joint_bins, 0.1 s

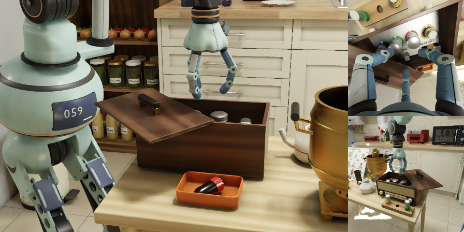R joints -10 23 104 -1 44 28, 458 84 900, 0 1 -100, 95 -30 -1, 60, tips 0 -38 147, 33 19 146, -33 19 146. Torso joints 233. Base. Camera 1137 -675 1209, -67 65 -35, 70 71 -3

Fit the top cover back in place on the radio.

130 126 131 129 127 139 107 128 128 128 128 128 128 128 128 128 128 128 128 128
